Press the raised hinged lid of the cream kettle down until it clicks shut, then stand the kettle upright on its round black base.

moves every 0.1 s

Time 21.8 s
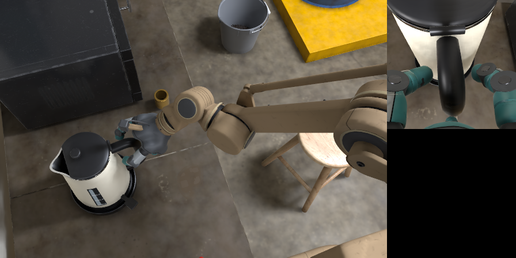C565 R467718340428567482508534594087t500462620i535520622m428541618e570616305

Ri498499498
hold
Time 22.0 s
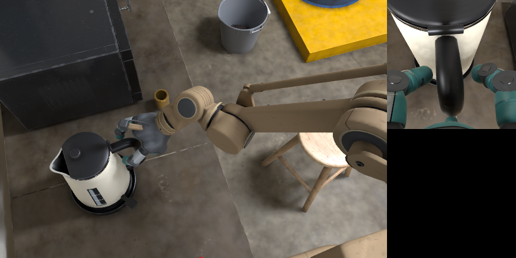C565 R467718340428567482508534594086t500462620i535520621m429541618e570616305

hold
R504496501t500486500i511506499m520488503
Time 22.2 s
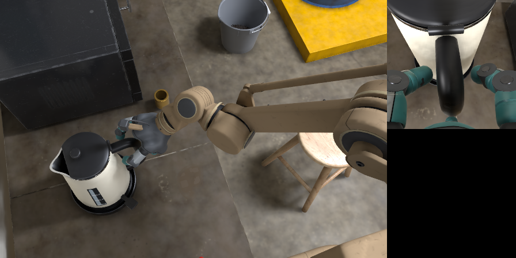C565 R467718340428567482508534594085t500462620i534519620m429541618e570616305

R508492502t500483500i514508499m522487502
R514487503t500482500i516509500m516491501
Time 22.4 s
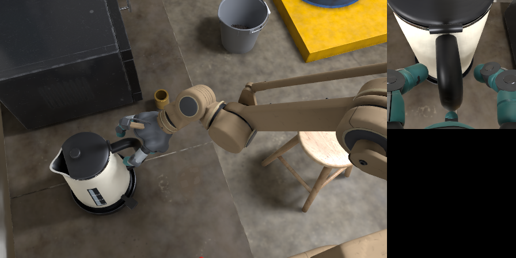C565 R468717341428567482508534594086t500456620i537521620m437536621e571615305

R519482505t500485500i514508500m505497498
R522478506t500487500i513507500m496502499
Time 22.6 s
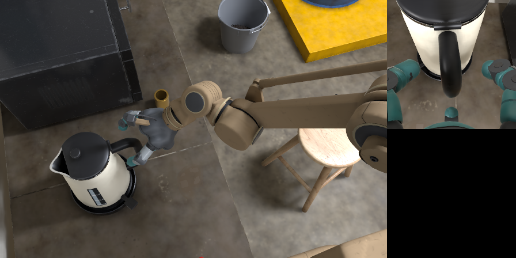C565 R473713342428567482508534594094t500443620i548528620m448530621e574611305

R524475506t500488500i512507500m493504499
R525470506t500488499i511507499m490506499
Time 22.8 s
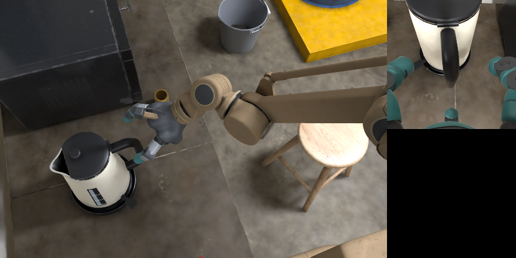C565 R477709343428567482508534594103t500437620i553531620m446531620e578606304

R526466507t500488499i511506499m490506499
R525468506t500488500i511506500m489506500
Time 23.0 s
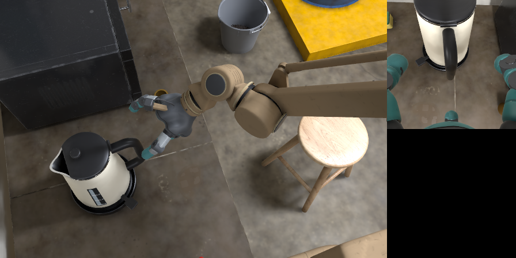C565 R484700345428567482508534594121t500429620i561535620m439535620e583600303

R521473505i509505500m492505500
R514482504t500495500
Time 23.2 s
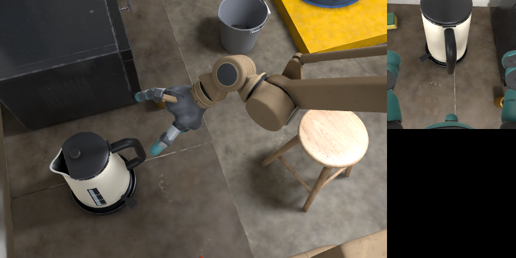C565 R488696345428567482508534594133t500422620i567539620m433539620e588595301

R509489502
R504494501
